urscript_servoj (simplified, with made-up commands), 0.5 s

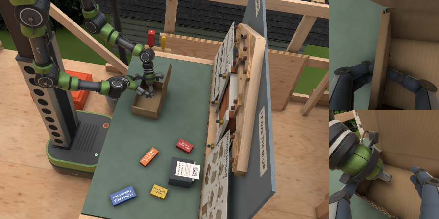R joints -16 -11 86 76 -51 19, 499 5 104, 78 38 -50, 40 -91 -6, 110, tips 0 -61 148, 12 66 148, -12 66 147. L joints -16 7 73 30 -61 87, 537 69 26, 29 15 -95, -3 -99 -17, 4, tips 0 10 127, 12 -11 130, -12 -11 129. Torso joints 835. Base. Camera 703 -1162 1472, -5 60 -80, 98 16 6
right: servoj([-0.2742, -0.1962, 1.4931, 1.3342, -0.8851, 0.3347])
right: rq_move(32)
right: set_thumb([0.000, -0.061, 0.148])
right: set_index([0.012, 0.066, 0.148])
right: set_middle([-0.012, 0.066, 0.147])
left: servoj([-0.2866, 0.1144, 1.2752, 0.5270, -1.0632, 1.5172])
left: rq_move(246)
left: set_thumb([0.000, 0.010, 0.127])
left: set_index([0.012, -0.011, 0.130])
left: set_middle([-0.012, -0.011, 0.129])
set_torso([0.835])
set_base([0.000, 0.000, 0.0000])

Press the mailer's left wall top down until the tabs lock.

right: servoj([-0.2828, -0.2013, 1.5052, 1.3194, -0.8682, 0.3389])
right: rq_move(11)
right: set_thumb([0.000, -0.069, 0.145])
right: set_index([0.012, 0.068, 0.147])
right: set_middle([-0.012, 0.068, 0.147])
left: servoj([-0.2853, 0.1175, 1.2636, 0.5296, -1.0556, 1.5108])
left: rq_move(254)
left: set_thumb([0.000, 0.007, 0.125])
left: set_index([0.012, -0.008, 0.129])
left: set_middle([-0.012, -0.008, 0.129])
